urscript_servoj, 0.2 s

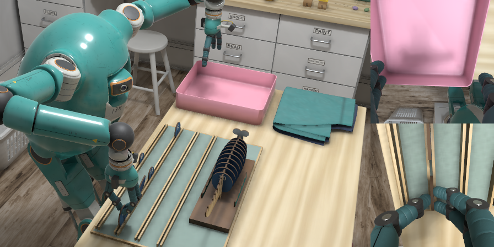R joints 88 114 -80 118 104 -74 23, 362 -450 74, 0 2 -100, 100 1 0, 1, tips 0 -9 146, 12 9 147, -12 9 147. L joints 77 85 -28 124 -72 109 -28, 373 287 189, 1 0 -100, 0 -100 0, 126, tips 0 75 145, 12 -74 147, -12 -74 147. Torso joints 439. Base. Camera 830 -1384 1062, -25 78 -57, 94 33 4
servoj([1.5440, 1.9875, -1.3876, 2.0593, 1.8151, -1.2915, 0.4023]) # right
rq_move(253) # right
set_thumb([0.000, -0.009, 0.146]) # right
set_index([0.012, 0.009, 0.147]) # right
set_middle([-0.012, 0.009, 0.147]) # right
servoj([1.3507, 1.4833, -0.4951, 2.1596, -1.2483, 1.9081, -0.4873]) # left
rq_move(0) # left
set_thumb([0.000, 0.075, 0.145]) # left
set_index([0.012, -0.074, 0.147]) # left
set_middle([-0.012, -0.074, 0.147]) # left
set_torso([0.439])
set_base([0.000, 0.000, 0.0000])

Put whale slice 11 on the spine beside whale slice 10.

servoj([1.5447, 1.9882, -1.3867, 2.0592, 1.8161, -1.2930, 0.4019]) # right
rq_move(255) # right
set_thumb([0.000, 0.003, 0.140]) # right
set_index([0.012, 0.001, 0.142]) # right
set_middle([-0.012, 0.000, 0.143]) # right
